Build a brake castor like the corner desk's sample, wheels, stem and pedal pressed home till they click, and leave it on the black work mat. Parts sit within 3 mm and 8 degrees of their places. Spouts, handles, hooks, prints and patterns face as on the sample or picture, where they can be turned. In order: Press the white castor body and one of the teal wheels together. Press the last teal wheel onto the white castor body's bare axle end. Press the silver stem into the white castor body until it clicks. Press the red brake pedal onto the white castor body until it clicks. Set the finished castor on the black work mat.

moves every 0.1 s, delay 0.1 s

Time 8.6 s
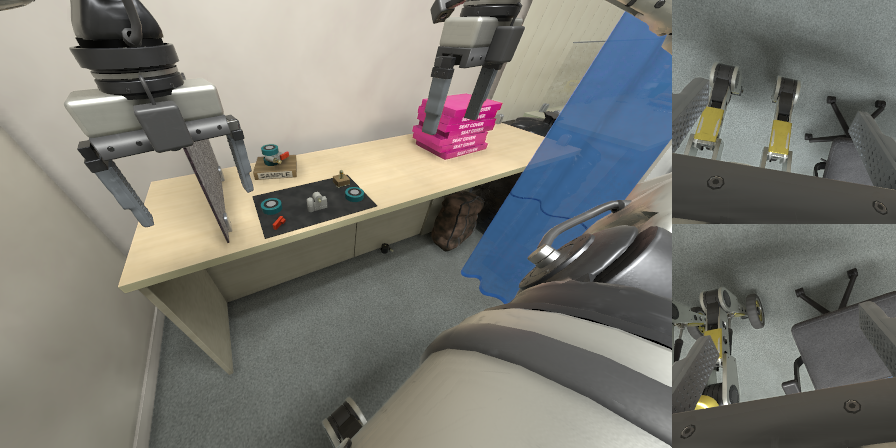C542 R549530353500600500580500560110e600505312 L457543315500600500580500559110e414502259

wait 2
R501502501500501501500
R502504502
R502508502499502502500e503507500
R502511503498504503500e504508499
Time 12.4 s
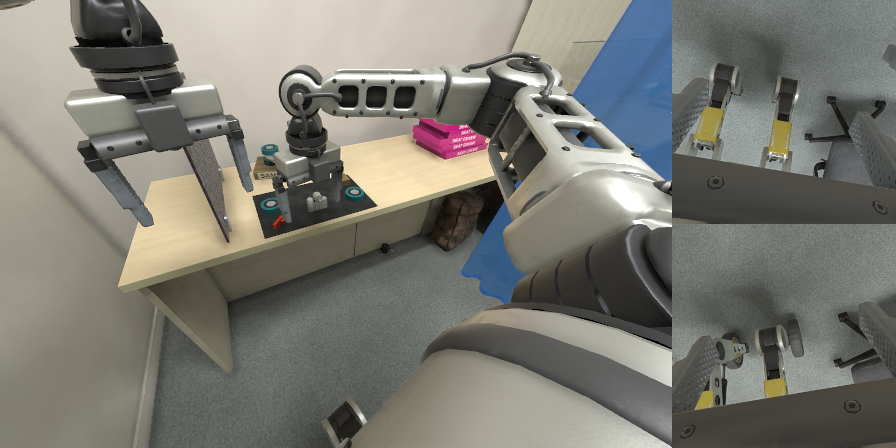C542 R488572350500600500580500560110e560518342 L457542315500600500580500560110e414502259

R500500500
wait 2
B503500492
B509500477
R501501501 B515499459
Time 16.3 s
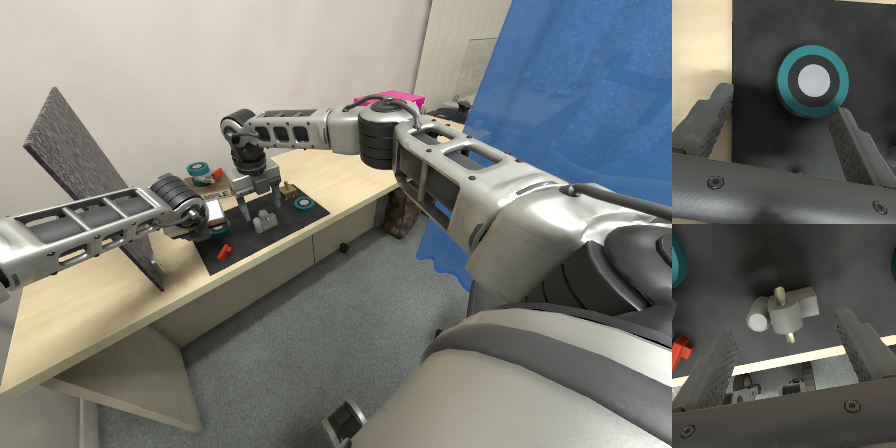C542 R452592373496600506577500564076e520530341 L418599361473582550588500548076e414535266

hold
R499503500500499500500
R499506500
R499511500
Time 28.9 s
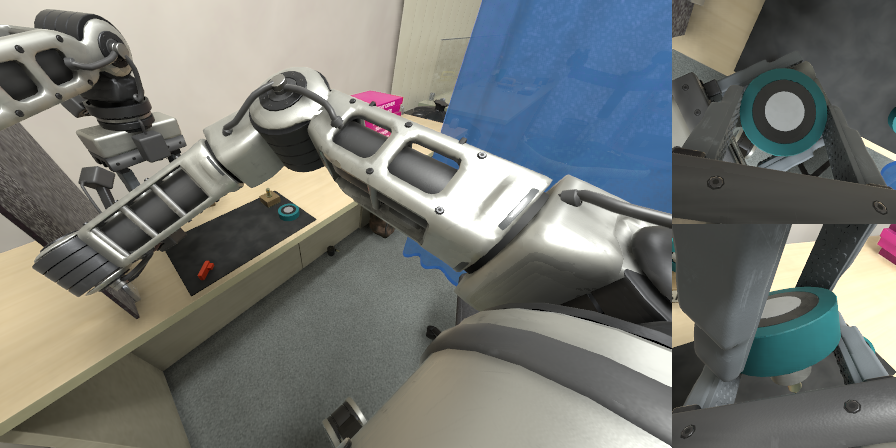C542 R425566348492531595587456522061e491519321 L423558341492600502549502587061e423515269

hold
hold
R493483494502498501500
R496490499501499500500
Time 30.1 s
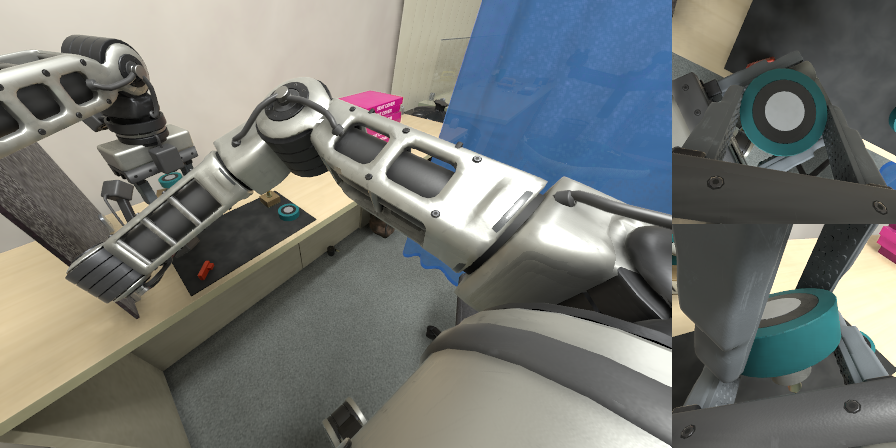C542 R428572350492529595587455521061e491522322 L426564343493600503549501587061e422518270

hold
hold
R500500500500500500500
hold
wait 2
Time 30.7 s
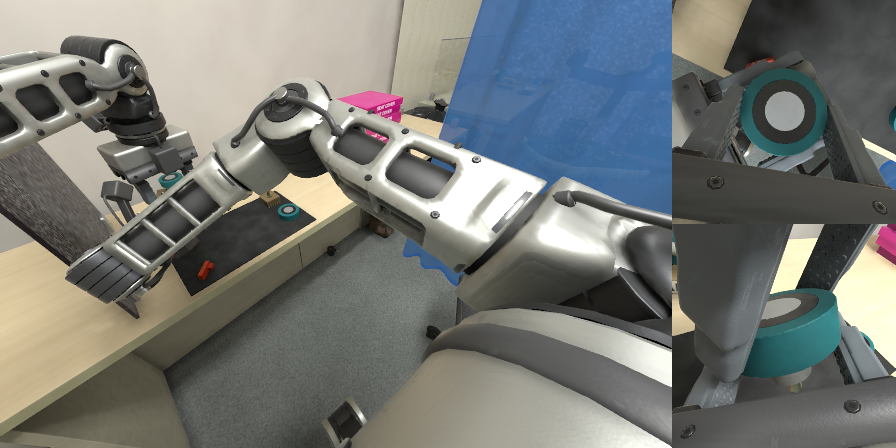C542 R428571350492529595587454521061e491522322 L426564343494600504549500587061e422518270

R500501500500500500513
hold
hold
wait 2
R501499496499499501500
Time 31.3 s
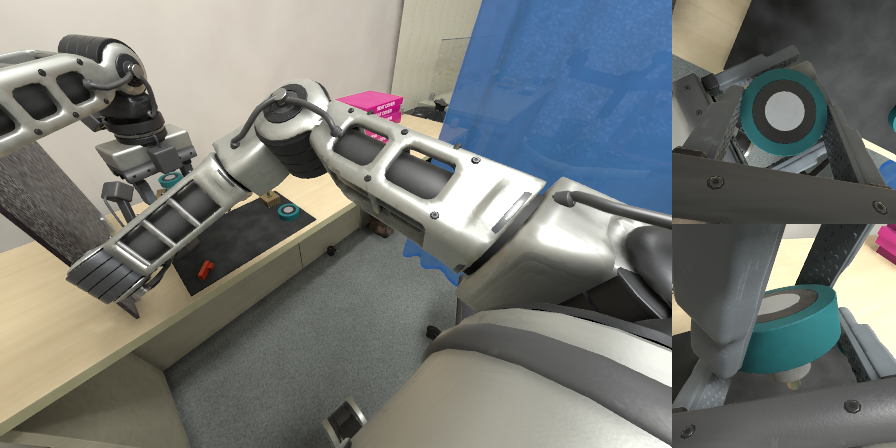C542 R428572350492529595586454521074e491522322 L425564343494600504549500587061e422517269

R501499491
R502496483500499501500
R502493474e493488490
R505493472499500500500e494485490
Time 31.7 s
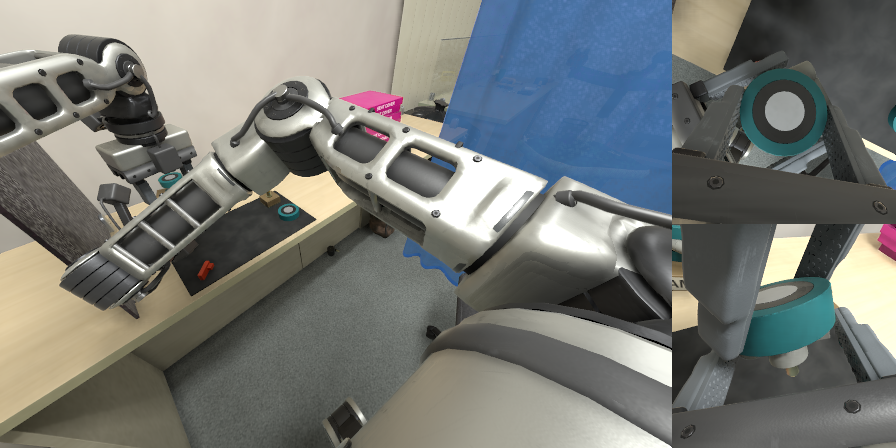C542 R429571345491530595587456523074e490519320 L425564343494600504549500587061e422518269

R509496477497500501503e498491496
R516505491494501502500
R524515507490501503500
R529522520487501504500 L502500498502498498500
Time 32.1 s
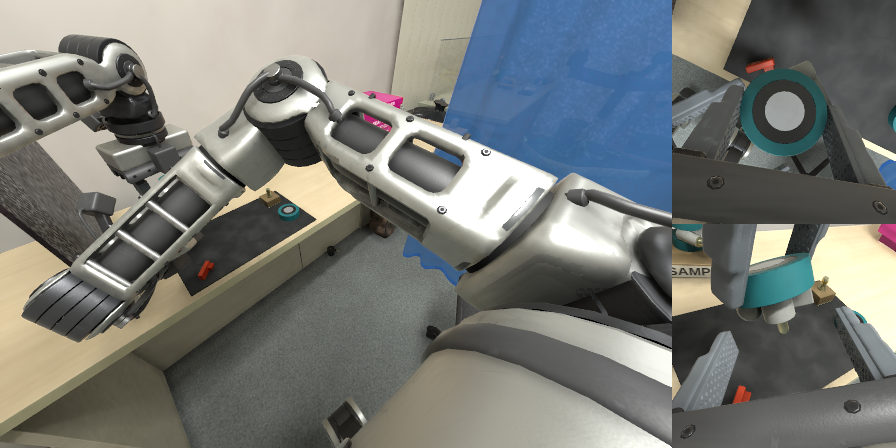C542 R434571338490535593588459525077e494517323 L425564343494600504549500587061e422518269

R531524528486500505500 L504498496504496496500
R530524531486500505500 L506497493506494493500
R529523532486501504500 L508496490508492490500
R527522534485501504500 L509496489509491488500
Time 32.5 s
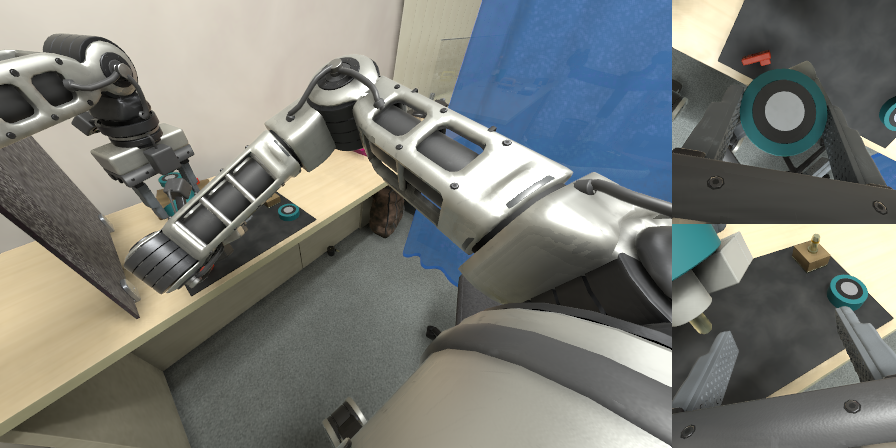C542 R447581349487553584590471532077e511518336 L427563341500599511543490590061e411518263

R526521535485501505500 L510495489510490488500
R526519536486501505500 L511495489510490488500
R524517537486500505500 L510494489510490488500
R522516539486500505500 L509495489509491487500
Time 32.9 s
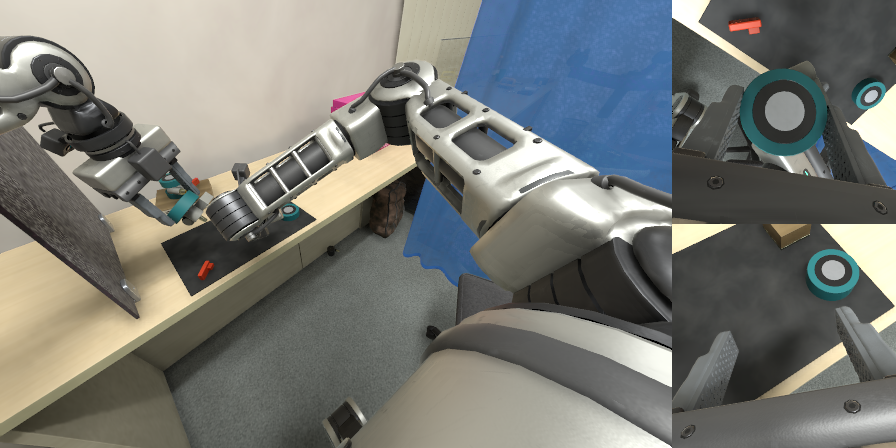C542 R458590365484569571592485535077e532521343 L432561336515595527526470592061e399521252

R520516541486501505500 L509494489509491488500
R516515537488500504500 L508495489509491489500
R511514531491500503500 L508494490509491489500
R505511520494500502500 L506496492507493491500
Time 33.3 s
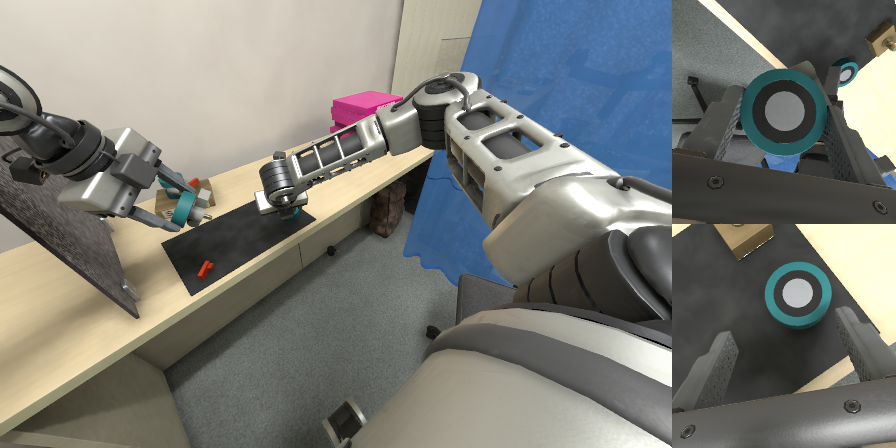C542 R466596381480580556593498537077e543524344 L435559331526587542507455589061e391525242

R501506510 L504497495505496494500
R500503503 L503498497503498497500
hold
hold
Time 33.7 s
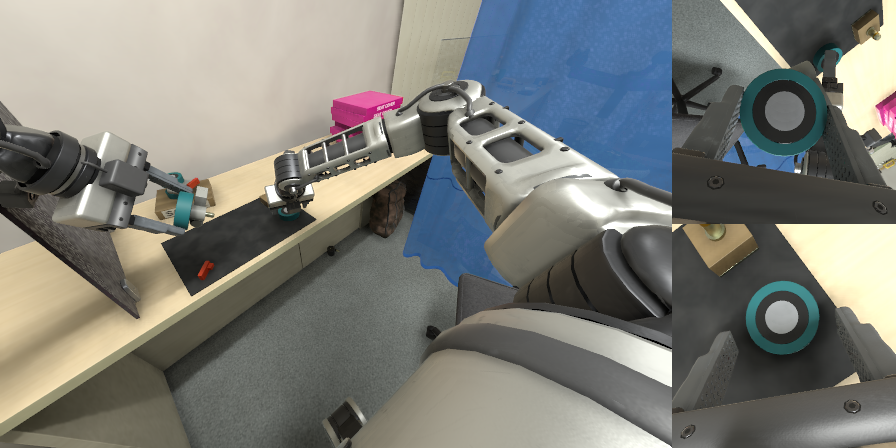C542 R466599385479582553593500537077e543525344 L437558329530581550497449586061e389527239

R499501500
R498503502
R497507504
R497510506
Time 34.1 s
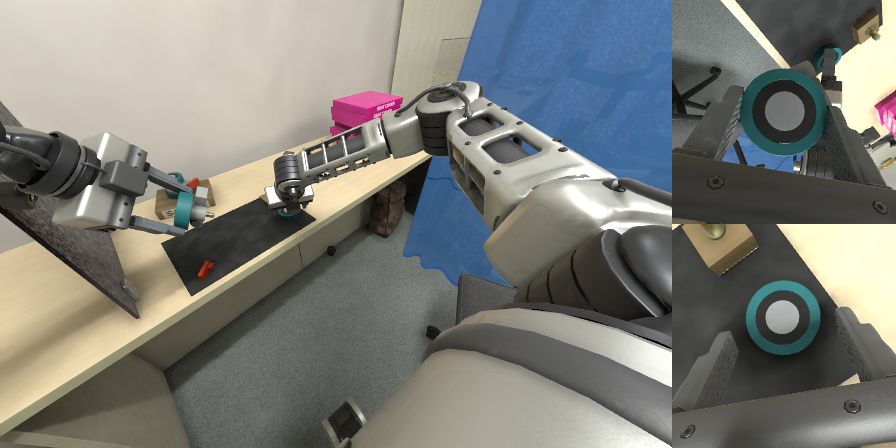C542 R466600386479582554593500537077e542526344 L437558329530582550498449586061e389527239

R498511507
R498511507
R498508505
R499505503
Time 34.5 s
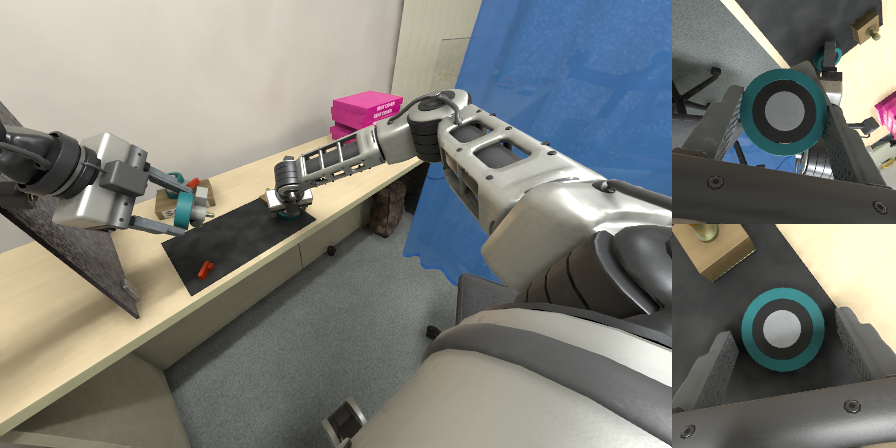C542 R465605389479582553593500537077e540529344 L437558329530582550498449586061e389527239

hold
hold
R499500500500500500460
R500500500500500500460
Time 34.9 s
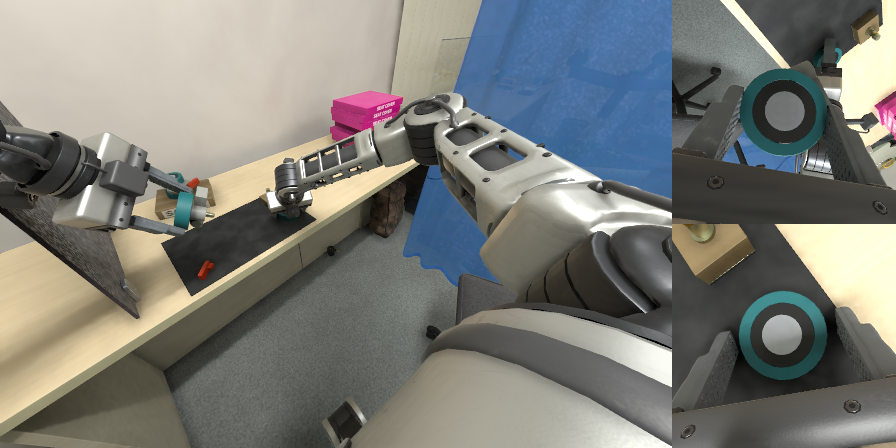C542 R465606389479582554593500537077e539529344 L437558329530582550498449586061e389527239

R500500500500500500460
R500500500500500500490
R500500500500500500490
R500500500500500500490
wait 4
R500495500 L499500501501499498500
R500489500 L498501502502497496500
